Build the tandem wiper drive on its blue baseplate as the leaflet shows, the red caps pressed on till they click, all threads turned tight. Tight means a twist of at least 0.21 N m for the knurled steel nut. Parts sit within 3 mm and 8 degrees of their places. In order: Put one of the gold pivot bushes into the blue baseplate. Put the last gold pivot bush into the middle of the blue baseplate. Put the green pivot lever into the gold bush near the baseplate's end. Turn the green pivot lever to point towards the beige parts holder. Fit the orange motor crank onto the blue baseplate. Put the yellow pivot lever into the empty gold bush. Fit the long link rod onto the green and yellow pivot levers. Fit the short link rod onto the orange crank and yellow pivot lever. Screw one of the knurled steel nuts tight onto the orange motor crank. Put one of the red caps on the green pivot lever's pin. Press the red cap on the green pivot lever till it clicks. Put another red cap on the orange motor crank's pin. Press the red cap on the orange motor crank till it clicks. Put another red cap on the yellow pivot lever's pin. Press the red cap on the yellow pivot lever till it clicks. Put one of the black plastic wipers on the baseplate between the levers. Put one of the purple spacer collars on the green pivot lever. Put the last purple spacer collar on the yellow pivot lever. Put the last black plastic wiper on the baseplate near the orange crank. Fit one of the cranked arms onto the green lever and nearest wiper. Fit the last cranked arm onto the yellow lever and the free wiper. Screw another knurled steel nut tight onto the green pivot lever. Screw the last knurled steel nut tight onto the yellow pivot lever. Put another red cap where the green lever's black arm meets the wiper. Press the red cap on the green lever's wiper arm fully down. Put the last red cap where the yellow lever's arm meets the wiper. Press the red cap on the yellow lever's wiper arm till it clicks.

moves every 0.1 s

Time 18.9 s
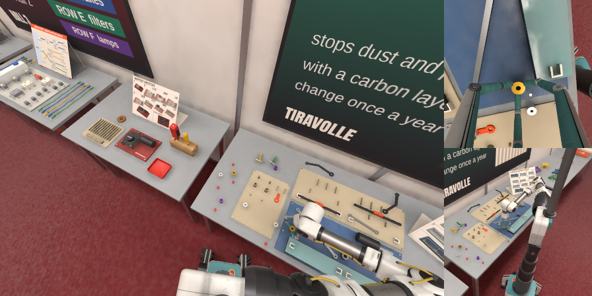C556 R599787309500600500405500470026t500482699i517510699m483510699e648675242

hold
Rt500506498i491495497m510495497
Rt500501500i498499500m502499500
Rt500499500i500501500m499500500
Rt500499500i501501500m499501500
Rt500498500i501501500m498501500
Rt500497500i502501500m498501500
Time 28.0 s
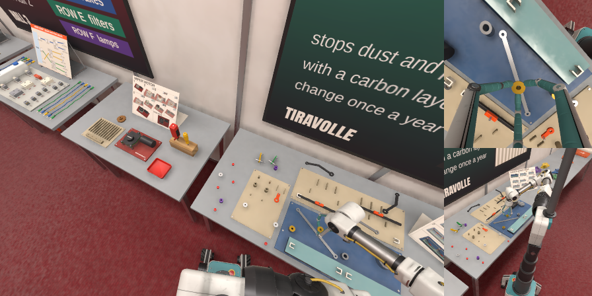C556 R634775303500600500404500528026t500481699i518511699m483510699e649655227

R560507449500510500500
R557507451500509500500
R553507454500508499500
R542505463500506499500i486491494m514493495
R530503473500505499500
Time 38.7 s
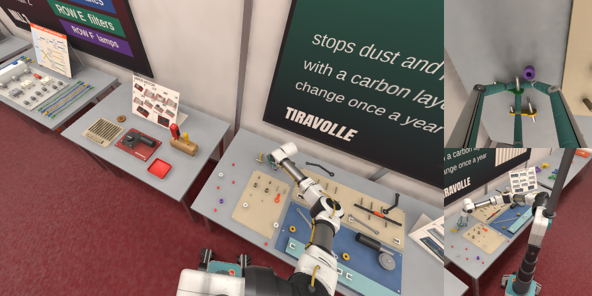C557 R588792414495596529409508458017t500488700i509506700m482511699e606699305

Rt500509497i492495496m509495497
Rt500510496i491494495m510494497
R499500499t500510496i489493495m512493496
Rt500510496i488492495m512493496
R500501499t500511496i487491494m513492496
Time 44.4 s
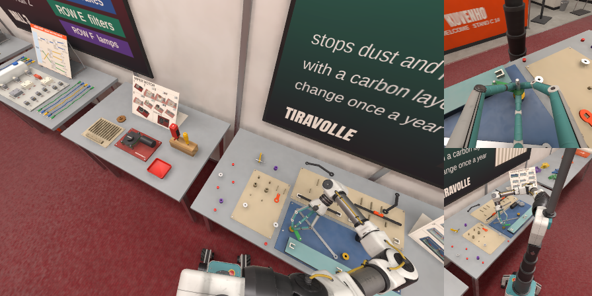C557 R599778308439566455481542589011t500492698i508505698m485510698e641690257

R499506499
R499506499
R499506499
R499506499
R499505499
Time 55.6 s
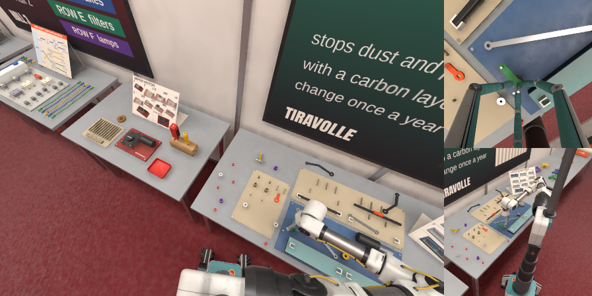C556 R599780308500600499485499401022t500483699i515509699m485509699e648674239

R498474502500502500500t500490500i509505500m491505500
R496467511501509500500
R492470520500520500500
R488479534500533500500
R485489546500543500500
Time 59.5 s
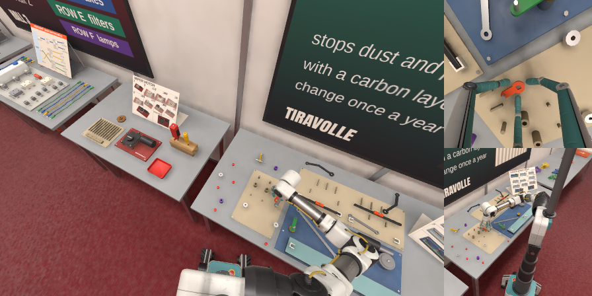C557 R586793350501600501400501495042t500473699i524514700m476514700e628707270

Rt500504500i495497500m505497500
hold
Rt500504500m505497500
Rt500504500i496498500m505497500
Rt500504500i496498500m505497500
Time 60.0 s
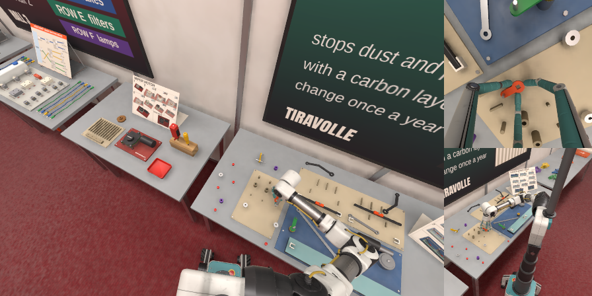C557 R586793350501600501400501495028t500479699i518510700m483510700e628707270

Rt500504500i496498500m505497500
Rt500504501i499500500m501500500
Rt500505498i492495497m509495497
R499500499t500506497i490494496m510494496
R499501499t500507497i489493496m512493496
Ri490495498m510494497
Rt500505499i491496498m509495497
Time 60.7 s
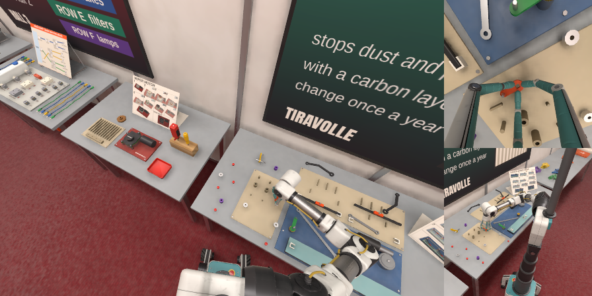C556 R586792351501600501400501495017t500484698i513507698m488507698e628707270

Rt500506499i490495497m510494497
Rt500507498i489494496m512494496
R500502499t500508498i487493496m513493496
Rt500510497i486492495m515492494
Rt500511497i484491495m516491494
Rt500512496i483491493m517490493
R501498498t500513496i482490493m519489493
R504489496500503500500t500514496i480489493m520489492
R510482492500509500500t500515495i479488492m521488491
R519478486500522500500t500516495i478487491m523487490
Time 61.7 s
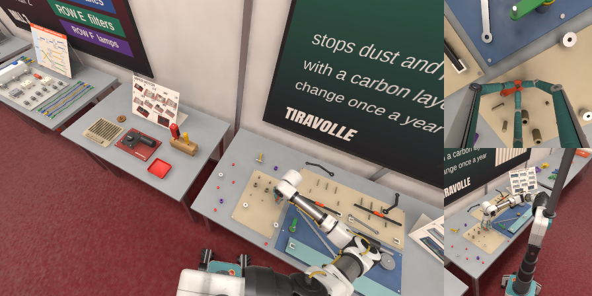C557 R587790349500600500400500498017t500485698i513507699m488507699e630706268

R528481479500535500500t500517494i476486489m524486489
R537485473500546500500t500518493i475486488m525485488
R542487469500551500500t500519493i474485488m527485487
R545487467500553500500
R546487467499554500500
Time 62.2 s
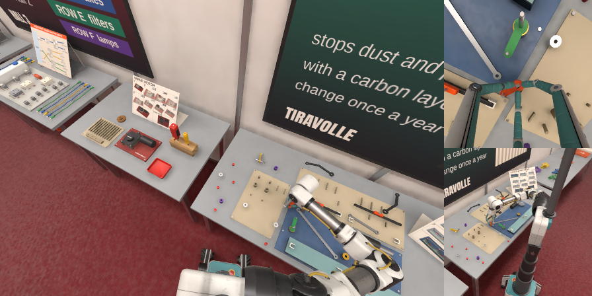C557 R602784339500600500418500557017t500485698i513508699m488507699e638698255

R546487468499554500500
R546488467499554500500
R546488467500554500500
R546489467500554500500
R546489467500554500500
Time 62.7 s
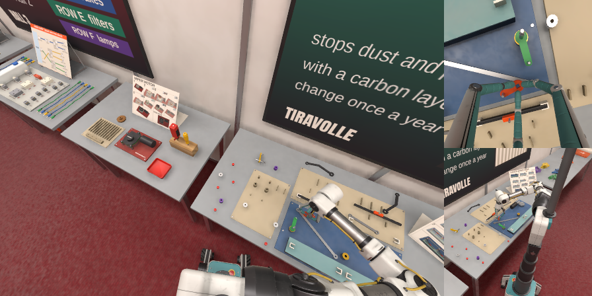C556 R622779325500600500483500598017t500485698i513508699m488507699e645683240

R545490467500554500500
R545490467500554499500
R545491467500554500500
R546492467500554500500
R546493467500554500500
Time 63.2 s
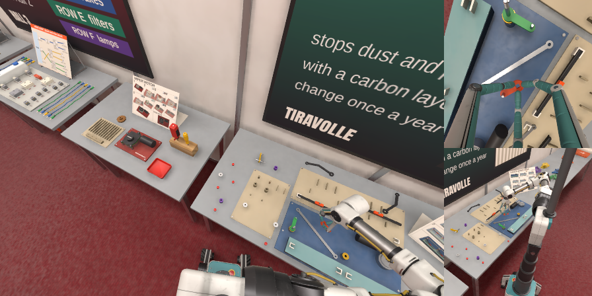C556 R640777313500600500551500586017t500485698i513508699m488507699e649659231

R546494466500554500500
R546495467500554500500
R546495467500554499500
R545496467500554499500
R545497467500554499500
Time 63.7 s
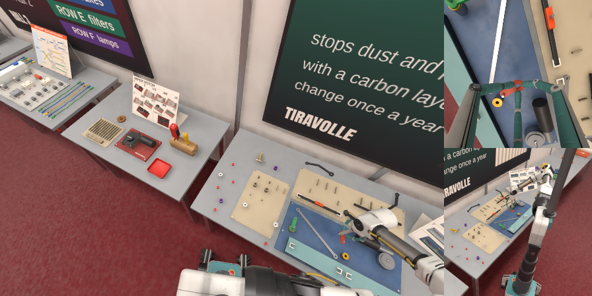C556 R661775298500600500599500516017t500485698i513508699m488507699e648642229

R545498467500554500500
R546498467500554500500
R546498467500554499500
R545499466499554499500
R545499466499554499500
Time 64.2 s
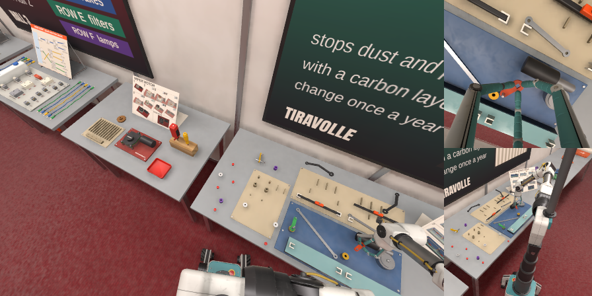C556 R681775285500600500580500441017t500485698i513508699m488507699e646636228

R545499466500554499500
R543499468500552499500
R539499471500547499500
R533499476500539499500
R524499481500529499500
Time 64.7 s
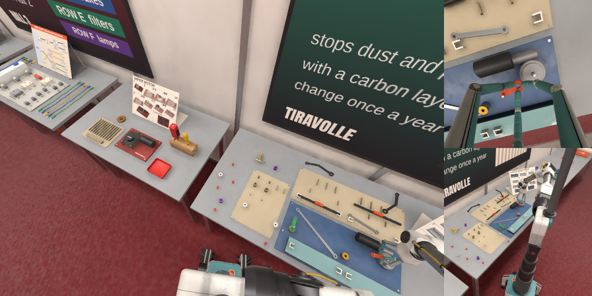C556 R699775272500600500521500402017t500485698i513508699m488507699e647638228

R515499487499520500500
R507498493
hold
R499498499500501499500
hold
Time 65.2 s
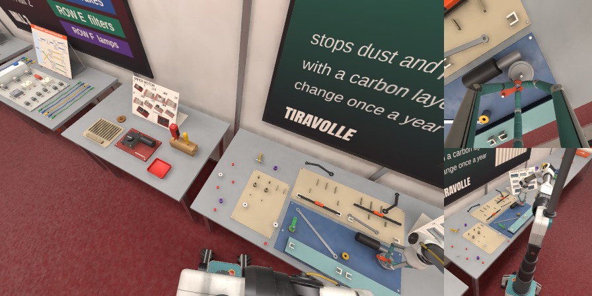C556 R703776269500600500503500400017t500485698i513508699m488507699e647640228

hold
hold
R499498500
R501498500
R503498501
R504499501
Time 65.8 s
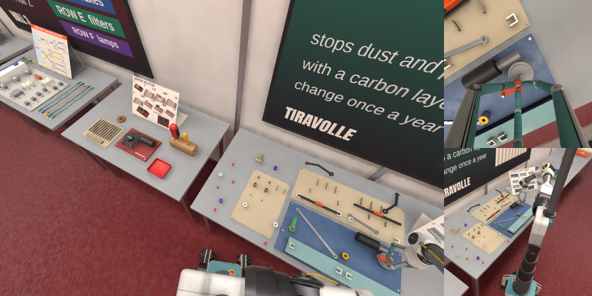C556 R704775269501600500503500400017t500485698i513508699m488507699e647640228

R505499501499500500500
R505499500
R506499500
R506499501
R505499501
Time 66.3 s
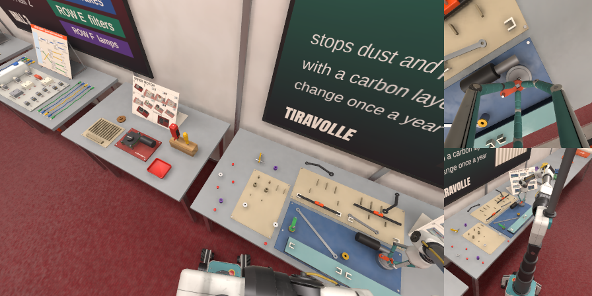C556 R707776270500600499503499400017t500485698i513508699m488507699e647643228

R504501501499500499500
R503503500
R502504499
R502504499
R500505499
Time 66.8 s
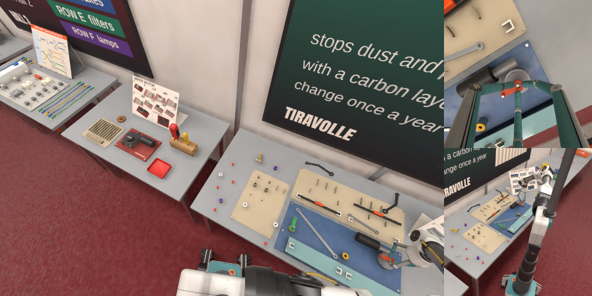C556 R709778270501600498503498400017t500485698i513508699m488507699e648647229

R499506500
R498506500
R498505500
R498505499
R498505499
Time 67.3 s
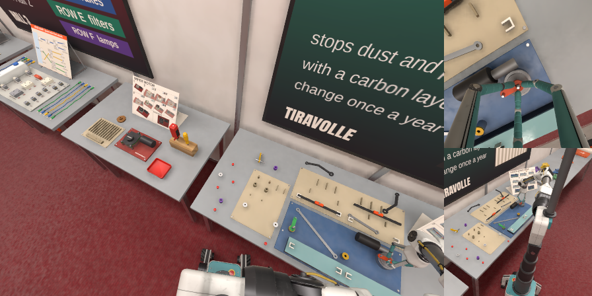C556 R709781270501600498503498400017t500485698i513508699m488507699e648650229

R498504499
hold
hold
R499499500
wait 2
Rm526485487
Rt500511496i483490492m518490492
Rt500498500i498499498m502499498
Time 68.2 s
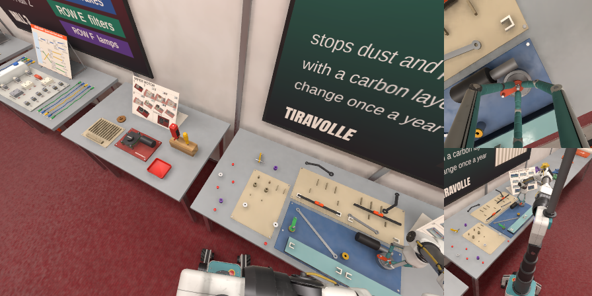C556 R709782270501600498503498400017t500485698i513508699m488507699e648651229

Rt500489501i509505500m490506500
Rt500486502i512506501m488507501
Rt500489502i512506502m488507502
Rt500497501i505502501m495503501
Ri500501500m499500500
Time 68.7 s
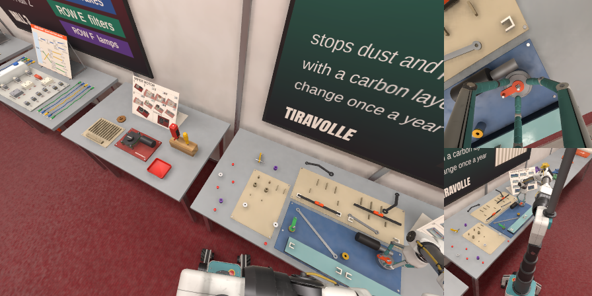C556 R709782270501600498503498400044t500472700i525514700m475514700e648651229

Ri499500500
hold
Rm501500500
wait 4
R498497499
hold
hold
hold
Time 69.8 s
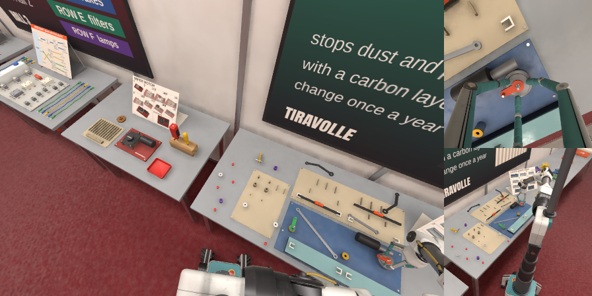C556 R709782270501600498503498400042t500473700i524514700m476514700e648651229

R496486501t500504500i497498500m503498500
R491476506t500506500i495497500m505497500
R479472520500496500500t500506500
R464477534500491501500t500504500i496497500m504497500
R453485547501487501500t500506498i494496498m506496498
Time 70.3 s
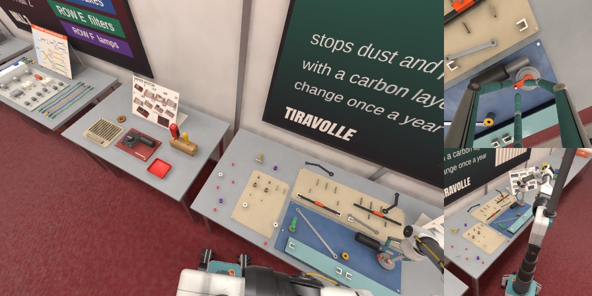C556 R702774278501600498509498400029t500480700i518510700m482510700e647644229

R448490553501486500500t500501500i498499500m502499500
R445494555501485500500
R444495556501485500500
R444495557501485501500
R444495557501486501500
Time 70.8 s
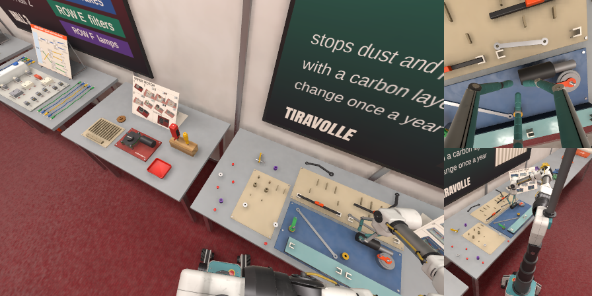C556 R679772301501600499530498405026t500480700i517510700m484510700e648647230

R444495556501486501500
R444496556501486501500
R445496556501486500500
R444497557501485500500e493564528
R444498557501485500500
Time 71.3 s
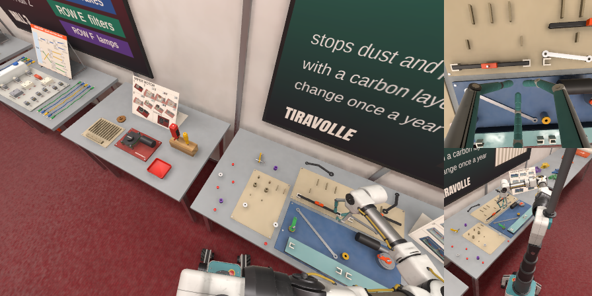C556 R656771325500600500549500413026t500480700i517510700m484510700e648670236

R444499557501485500500
R444501557502486501500
R444502556504486501500
R444503555506485501500
R445504554508485501500
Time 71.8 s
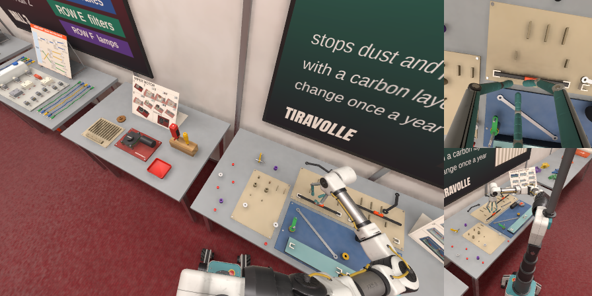C557 R633773349498600504567504426026t500480700i517510700m484510700e641692253

R445505554509485502500
R445506555510486503500
R445507555510486503500
R446508554510486503500e474520537
R446509554510486504500
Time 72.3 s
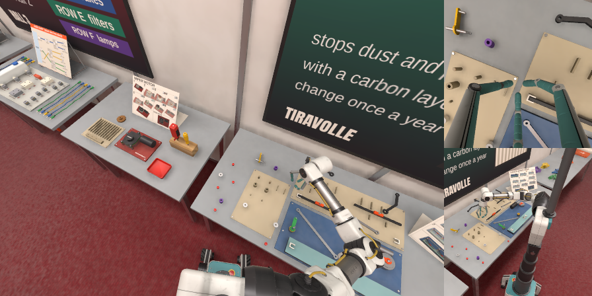C557 R610776373492598516580516443026t500480700i517510700m484510700e630704269

R447510554510486504500
R446511554509486505500
R446511554509485505500
R446510555509485505500
R447510554509486505500
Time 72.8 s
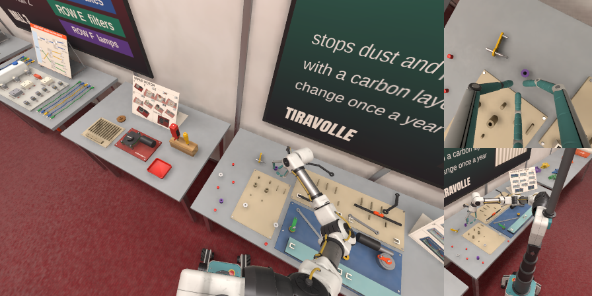C557 R588781397480595525589528464026t500480700i517510700m484510700e616710286

R449510551508487505500e460501542
R454509547507488505500
R464506538506490504500
R474504526505493503500
R485502514
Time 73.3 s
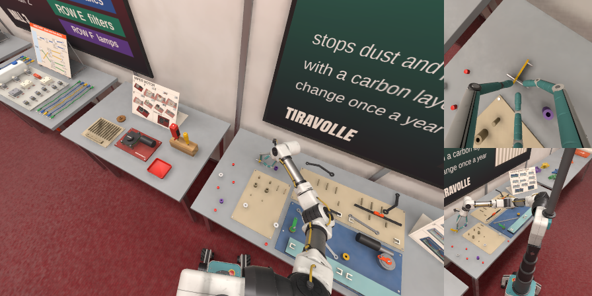C557 R572784414470591529591536480026t500480700i517510700m484510700e601709301

R493500505
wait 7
R499499498
hold
hold
hold
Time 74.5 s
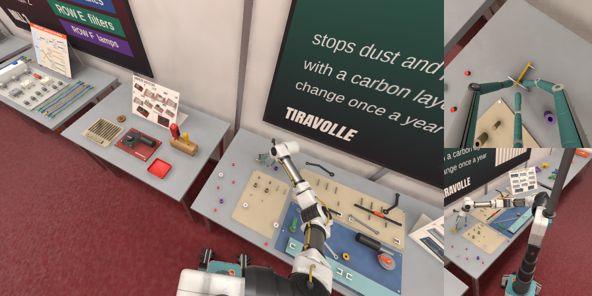C557 R571785415470591530591537481026t500480700i517510700m484510700e599710302

R496504501500499500500
R493510502
R491514504
R492514504
R493513504500500500500
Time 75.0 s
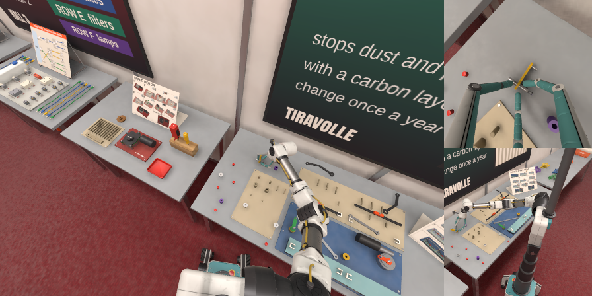C557 R569789417469591529591537481026t500480700i517510700m484510700e596710304

R495511502
R496507501
R498503500
hold
hold
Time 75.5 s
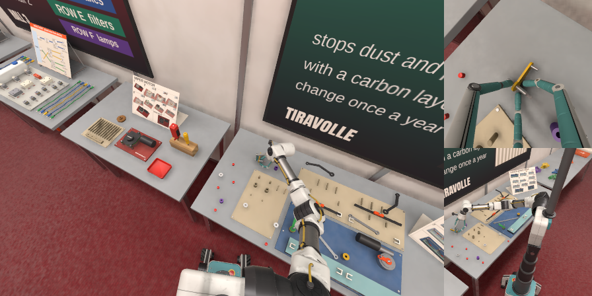C557 R567792418469591529591537481026t500480700i517510700m484510700e593710305

Rt500501500
Rt500501499
Rt500502499
hold
hold
Rt500499500i497498500m503498500
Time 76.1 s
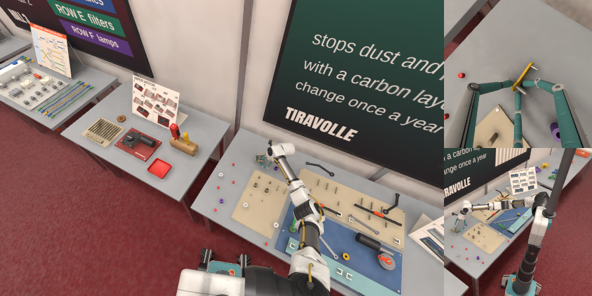C557 R567792418469591529591537481026t500480699i517510700m484510700e593710305

Ri496497500m505497500
R499499499i496497500
Ri495497500m505497500
Ri495498500m505497500
Ri495498500
